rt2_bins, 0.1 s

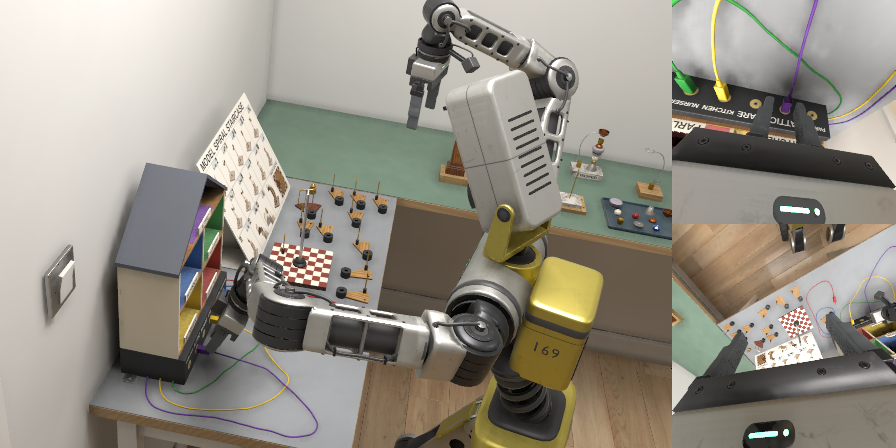R 313 -254 474, 0 0 -100, 0 100 0, 110. L 543 152 55, 41 10 -91, -25 97 0, 29. Base. Camera -43 1219 1142, 27 -80 -54, -91 -39 12

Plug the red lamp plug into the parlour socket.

0 128 128 128 128 128 128 0 119 114 128 128 128 126 188 128 128 128
